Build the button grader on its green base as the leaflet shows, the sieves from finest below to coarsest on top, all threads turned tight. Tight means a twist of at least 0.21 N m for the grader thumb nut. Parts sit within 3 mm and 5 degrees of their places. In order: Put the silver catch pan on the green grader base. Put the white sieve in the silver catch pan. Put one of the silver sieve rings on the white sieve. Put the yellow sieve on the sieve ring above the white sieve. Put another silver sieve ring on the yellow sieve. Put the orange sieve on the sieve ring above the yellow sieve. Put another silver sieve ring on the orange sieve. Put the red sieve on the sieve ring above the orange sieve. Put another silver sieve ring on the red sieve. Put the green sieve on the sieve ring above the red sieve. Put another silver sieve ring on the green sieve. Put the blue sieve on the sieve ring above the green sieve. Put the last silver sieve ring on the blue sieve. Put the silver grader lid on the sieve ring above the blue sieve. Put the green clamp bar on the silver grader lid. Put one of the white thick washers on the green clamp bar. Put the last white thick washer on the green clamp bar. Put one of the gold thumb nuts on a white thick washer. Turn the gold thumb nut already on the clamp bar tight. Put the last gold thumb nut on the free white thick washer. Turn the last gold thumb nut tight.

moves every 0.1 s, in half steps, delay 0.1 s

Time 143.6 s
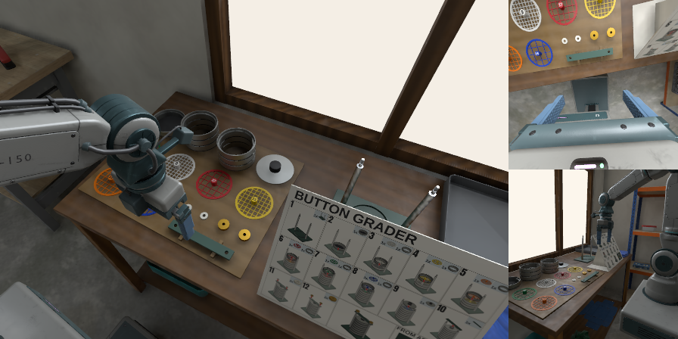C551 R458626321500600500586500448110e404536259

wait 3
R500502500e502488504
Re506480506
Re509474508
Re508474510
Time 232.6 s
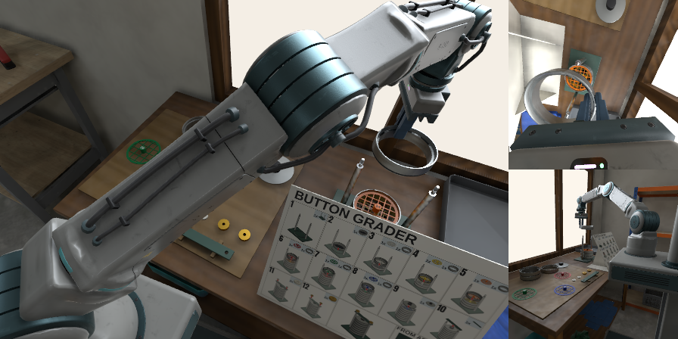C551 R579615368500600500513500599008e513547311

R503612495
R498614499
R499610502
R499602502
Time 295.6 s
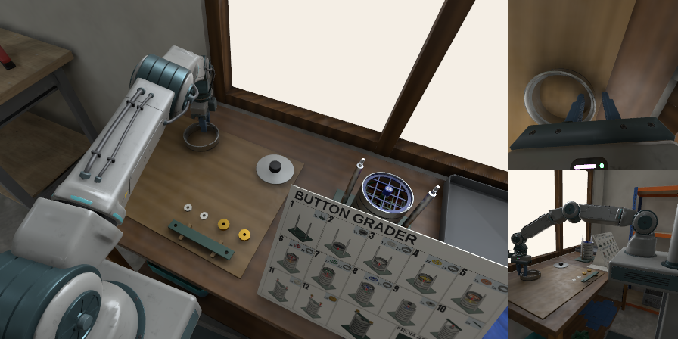C551 R459683446500600500513500599033e458585367

hold
hold
R501500498500500500467
hold
hold
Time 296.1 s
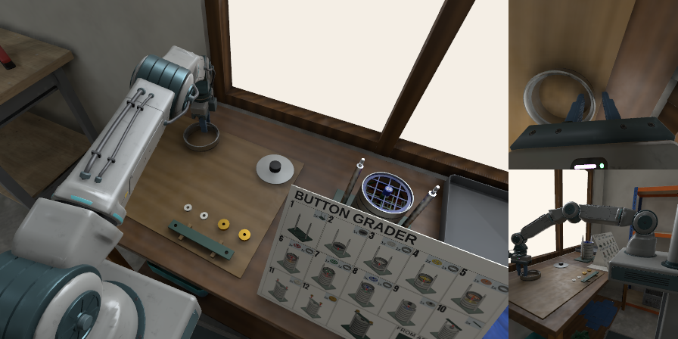C551 R459684445500600500513500599019e458585367

hold
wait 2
R500492500
R500480500
R509458494
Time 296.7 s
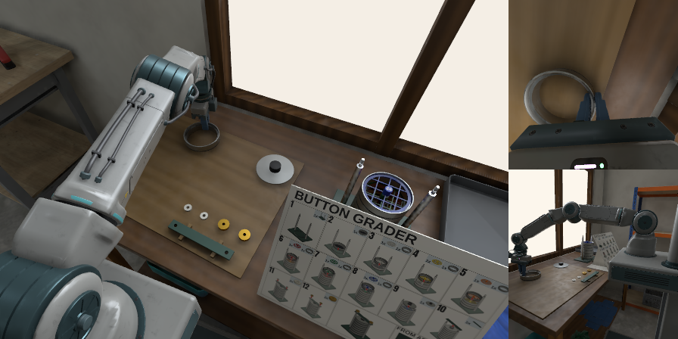C551 R459683445500600500513500599008e458585367

R525436483
R548426468
R571430454
R583440446
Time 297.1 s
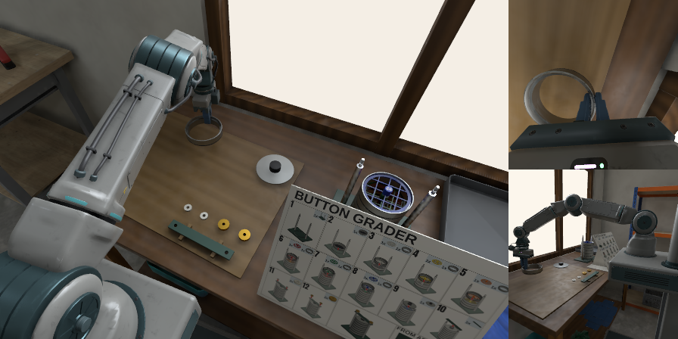C551 R464672442500600500513499599008e463573364

R588444442
R587442443
R585442442
R585442442
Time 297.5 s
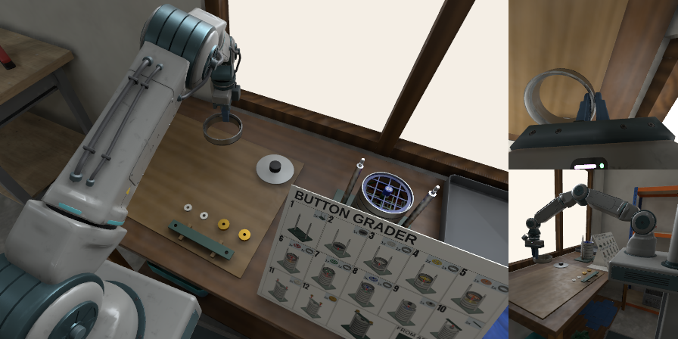C551 R481661431500600501513499599008e474558355

R588444442
R588444442
R588446442
R588446442
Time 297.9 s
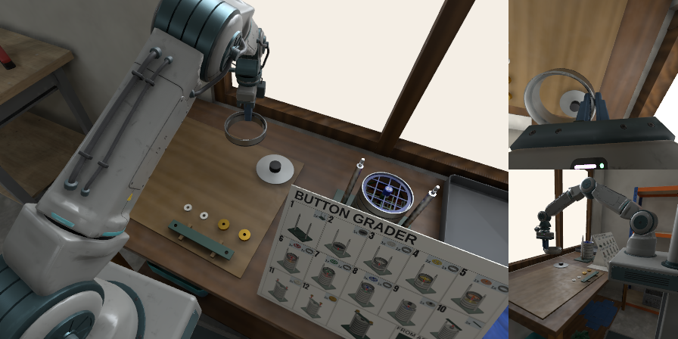C551 R499649420500600500513500599008e483547345

R588446442
R588446442
R588448442
R589450440
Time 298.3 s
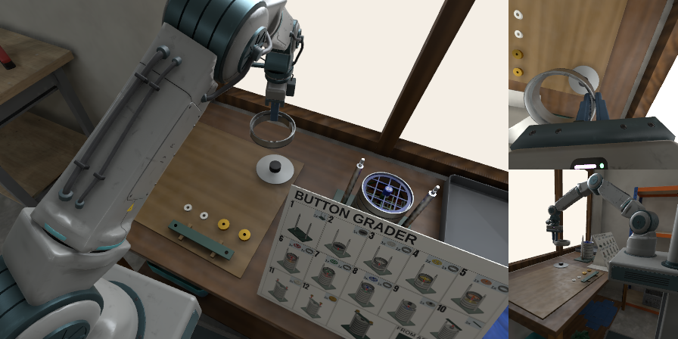C551 R517638408500600500513500599008e490540334

R591450441
R591452441
R591454441
R591454441
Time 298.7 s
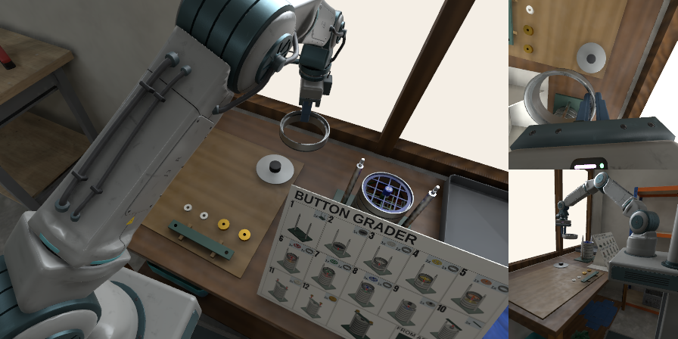C551 R535628396500600500513500599008e496537325

R590454438
R590454438
R592456439
R591456441
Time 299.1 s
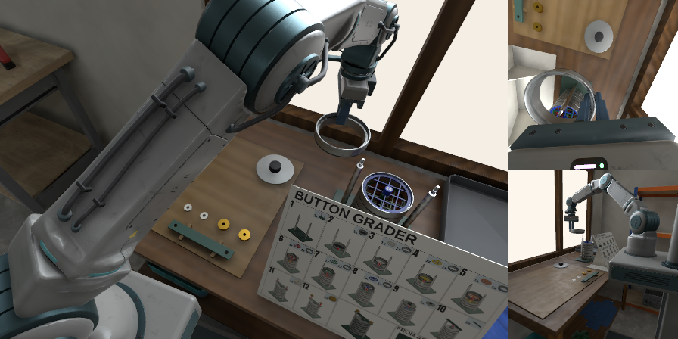C551 R554619384500600500513500599008e502537317

R592456439
R589470440
R585496442
R565538456
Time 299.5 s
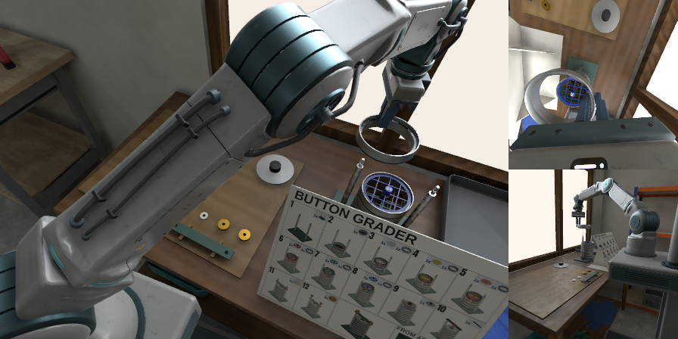C551 R572611372500600500513500599008e509542313

R537580474
R512604491
R502606501
R499584502
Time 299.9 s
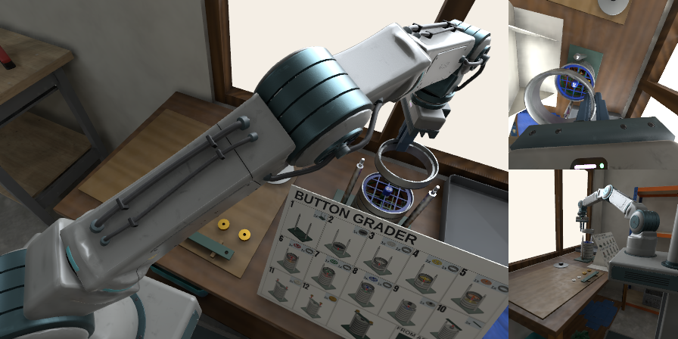C551 R582624366500600500513500599008e515551312

R498558499
R498530499
R498512499
hold
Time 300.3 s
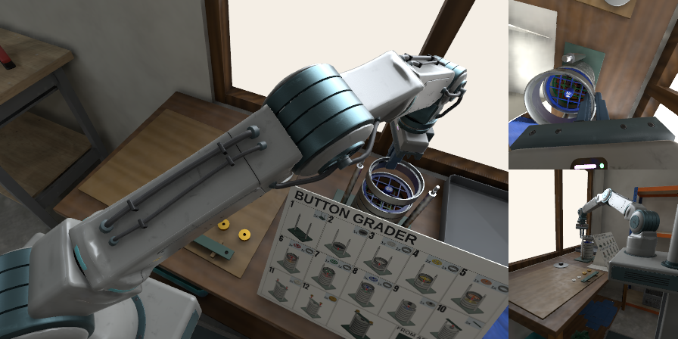C551 R582637366500600500513500599008e517555312

R500498500
hold
R500500500
R500510500
R500520500
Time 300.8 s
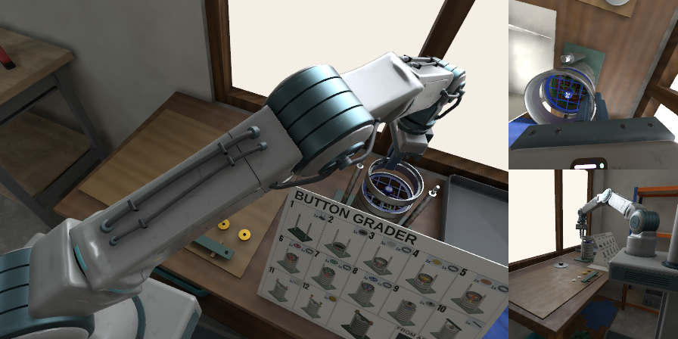C551 R582638367500600500513500599008e517555312

R500526500
R500528500
R500524500
R500518500
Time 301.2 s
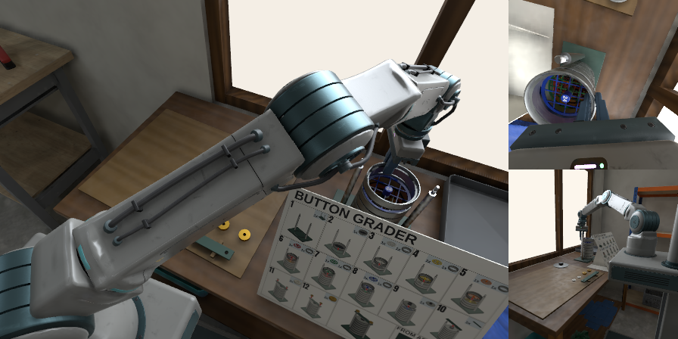C551 R582642367500600500513500599008e517557313

R500508500
hold
hold
R500502500501498498520
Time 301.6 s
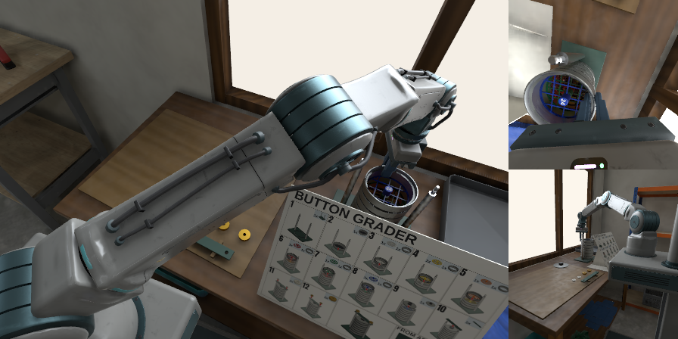C551 R582645367500600500513500599008e518559313

hold
R501502498500500500500
hold
R500494500
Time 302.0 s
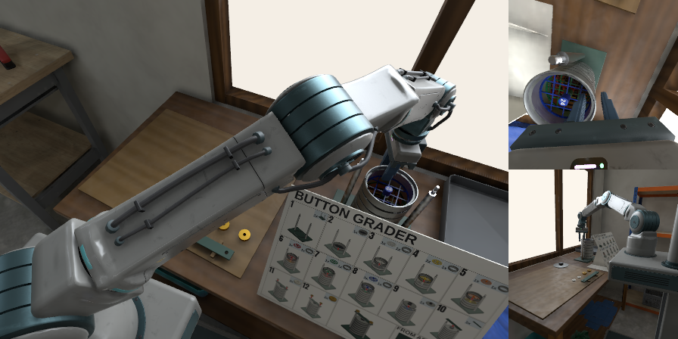C551 R582645366500600500513500599028e518559313

R499482502
R499460502
R500434500
R492414505502504501500
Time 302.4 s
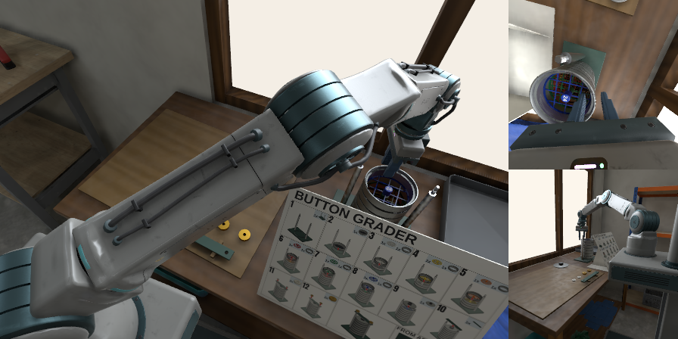C551 R582640367500600500513500599028e517557313

R477408511502512501500
R456430522500522500505
R438474532498530499500
R428516540499536502504
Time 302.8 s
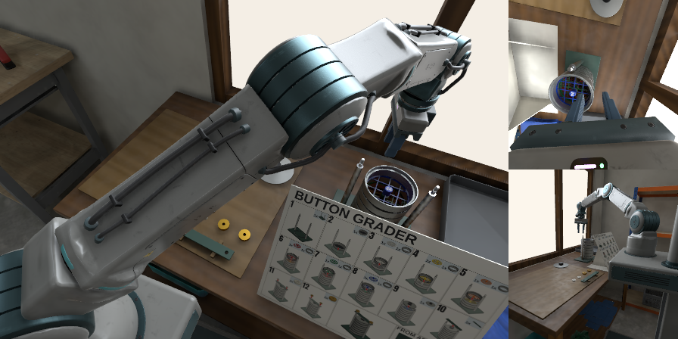C551 R576624369500600500523500597033e513547312

R424540542500538500500
R425548541500538500503
R424552540500538500500
R425552541500538500504
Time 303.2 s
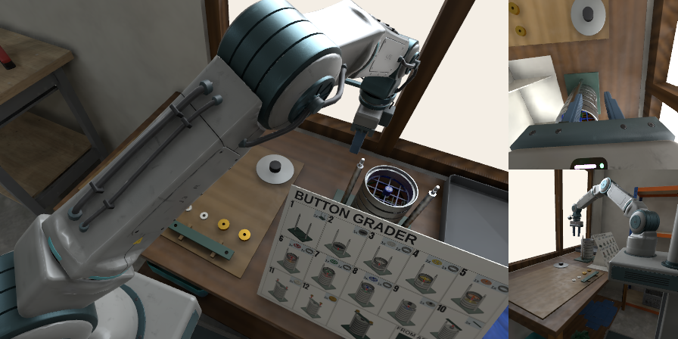C551 R561632378500600500548500588040e506541317

R425552541500538500500
R424552540500538500503
R424552540502538501500
R425554541500538500504
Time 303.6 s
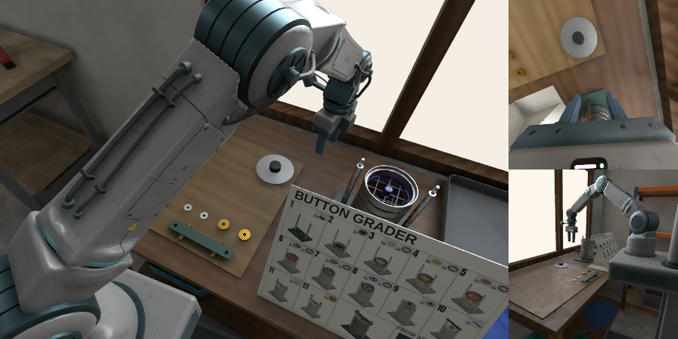C551 R545643385501600500570500572047e500540324

R425554541500540500500
R425556541500538500504
R424556540500538500500
R429556538500536500500
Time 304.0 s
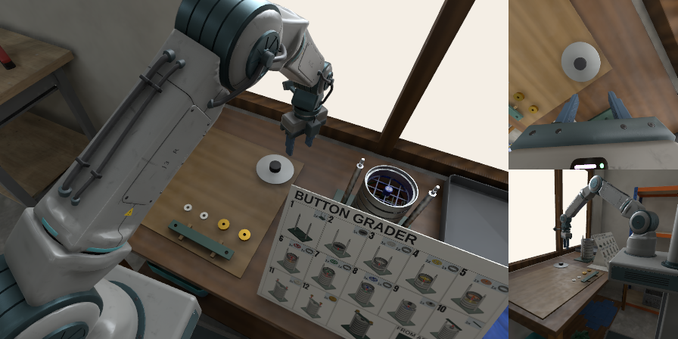C551 R530654393500600500586500550055e493542333

R437560534500532500500
R455554524502524501500
R475542513502514501500
R491524504500506500503
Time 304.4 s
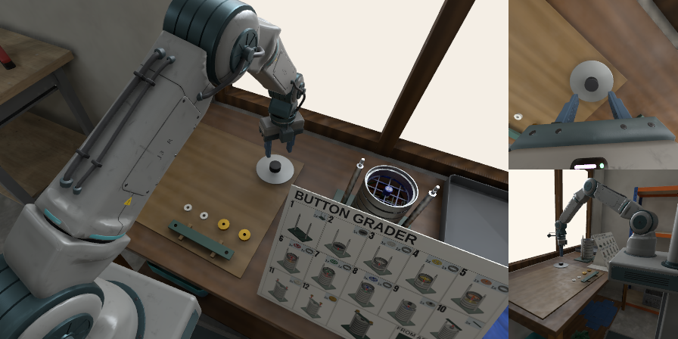C551 R518665399500600500595500531055e487547342

R496510502
hold
hold
R501500498
hold
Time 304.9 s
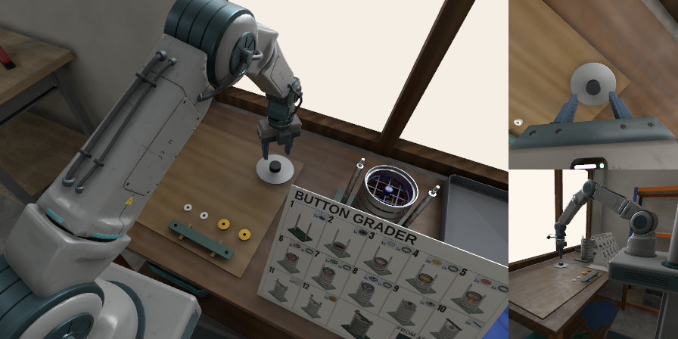C551 R518668400500600500595500530058e487549343

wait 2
R500508500
R500518500
R501536498
R501548498
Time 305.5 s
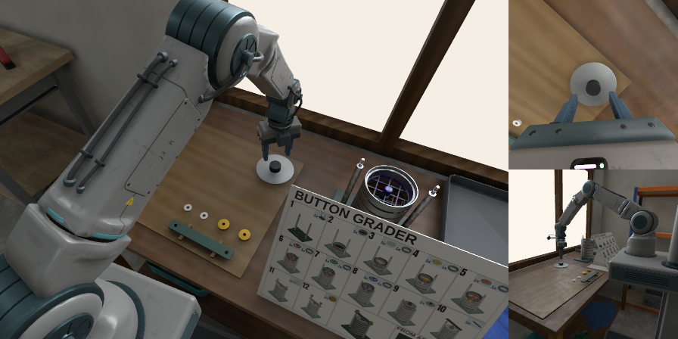C551 R518669400500600500595500530058e487550344

R499554497
R500550500
R500538500
R501524498
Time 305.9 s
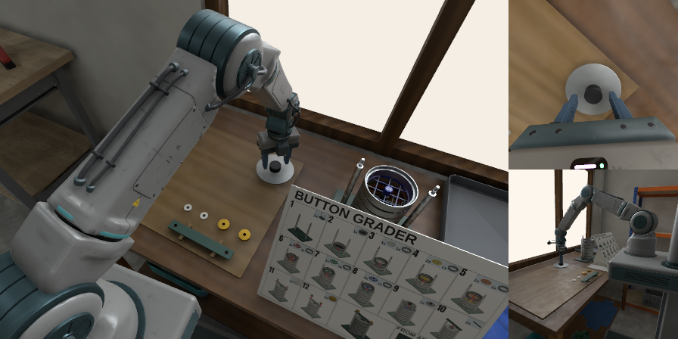C551 R518679399500600500595500530058e489557346

R500510500
R500504500
hold
hold
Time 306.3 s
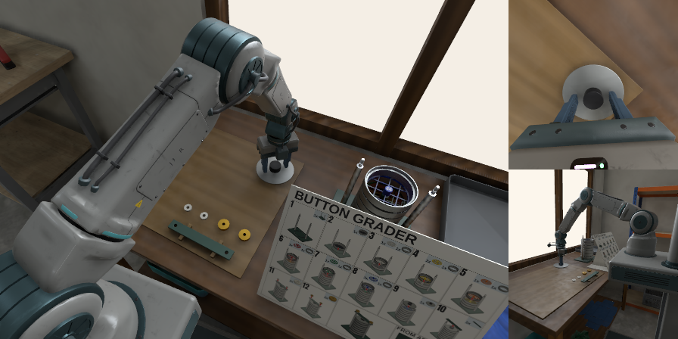C551 R518683399500600500595500530058e489559347

hold
R500500500500500500460
R500500500500500500460
R500500500500500500460
R500500500500500500490
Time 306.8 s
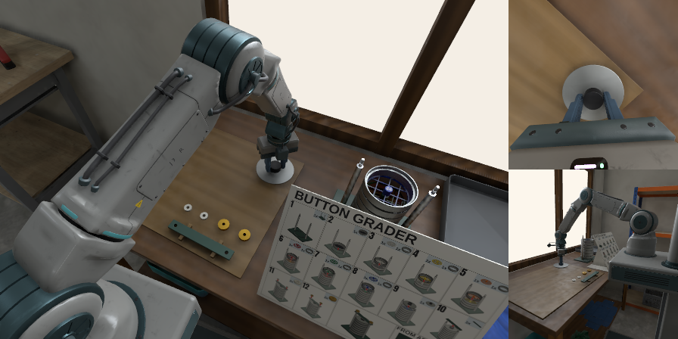C551 R518683400500600500595500530035e489559347

R500492500500500500490
R500480500500500500490
R500456500
R500430500
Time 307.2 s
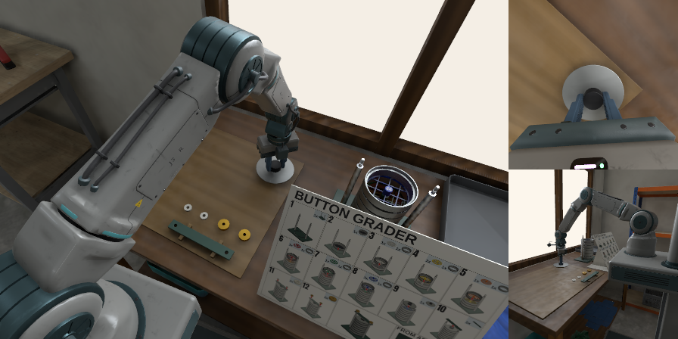C551 R518681399500600500595500530035e489558347

R504406498
R509392494
R517388487
R525390478
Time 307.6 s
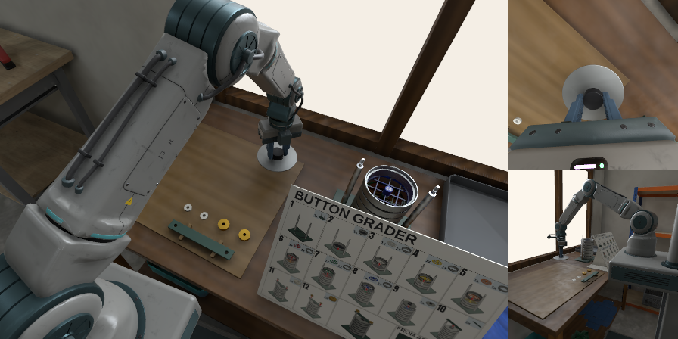C551 R519664399501600500595499530035e487547342

R538398469
R550404461
R561412455
R567418450
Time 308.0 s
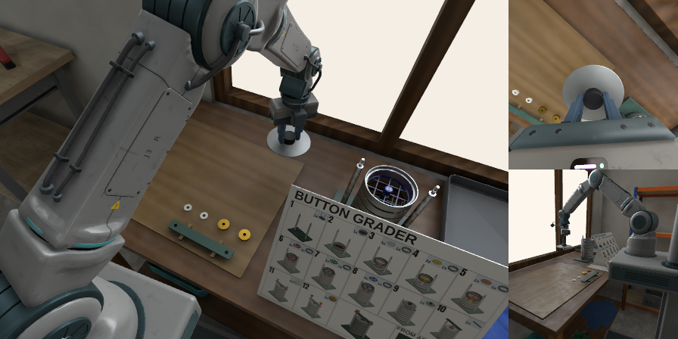C551 R526643393500600500595500530035e486535332

R570426447
R573430444
R576436441
R577440440
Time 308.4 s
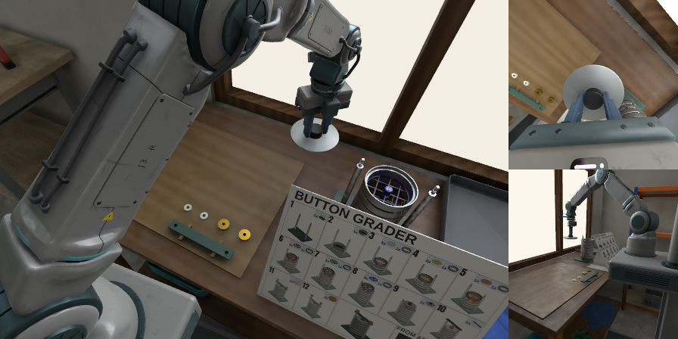C551 R540628383500600500595500530035e490529323

R580444439
R583446438
R584450437
R582452436
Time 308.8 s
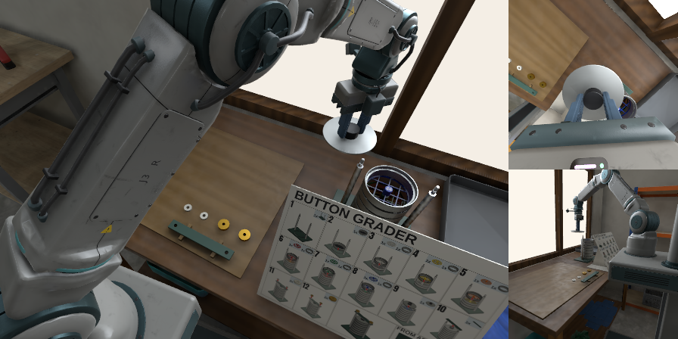C551 R556616371500600500595500530035e495528315

R583458434
R585468435
R573504444500500500500
R548556464
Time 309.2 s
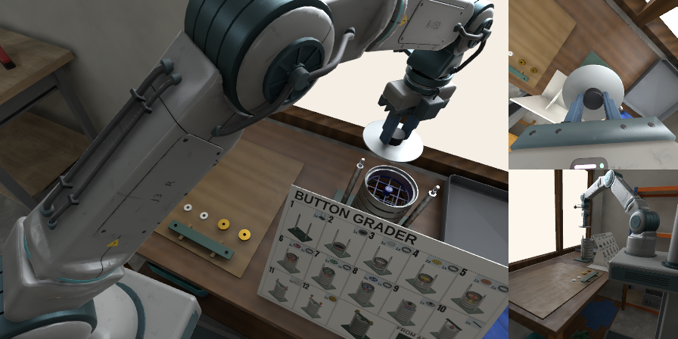C551 R573607358500600500595500530035e502532310

R522592483
R508600495
R501582498
R498556499
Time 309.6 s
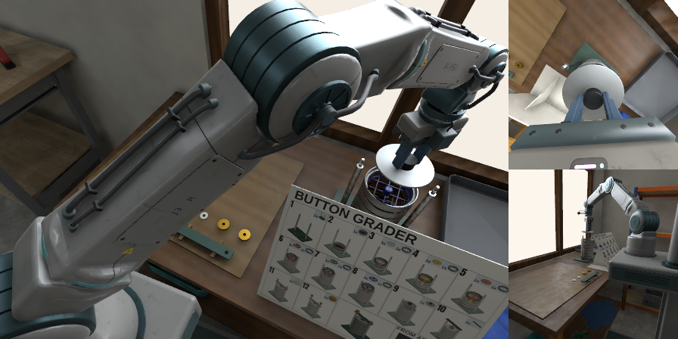C551 R580622353500600500595500530035e508539309

R497530501
hold
R500502500
hold
